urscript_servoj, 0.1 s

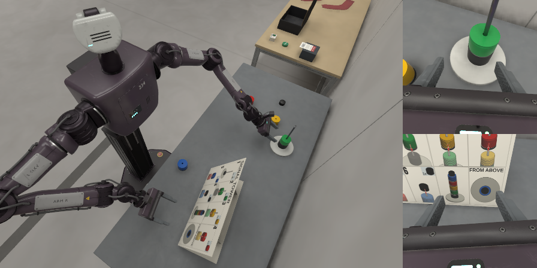R joints 93 92 -141 136 12 -30 -110, 435 -238 991, 78 24 -58, 29 -96 0, 85. L joints 42 58 -72 72 -2 -26 -89, 661 459 880, 78 22 -58, 28 -96 1, 85. Torso joints 813. Base. Camera 635 -356 1937, -27 46 -85, 84 54 3
servoj([1.6260, 1.6002, -2.4633, 2.3712, 0.2144, -0.5237, -1.9244]) # right
rq_move(59) # right
servoj([0.7387, 1.0128, -1.2613, 1.2495, -0.0360, -0.4498, -1.5565]) # left
rq_move(59) # left
set_torso([0.813])
set_base([0.000, 0.000, 0.0000])

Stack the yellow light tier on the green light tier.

servoj([1.6273, 1.5957, -2.4620, 2.3686, 0.2112, -0.5260, -1.9194]) # right
servoj([0.6841, 1.1121, -1.2553, 1.2874, -0.0069, -0.4131, -1.5179]) # left
set_base([0.000, 0.000, 0.0001])
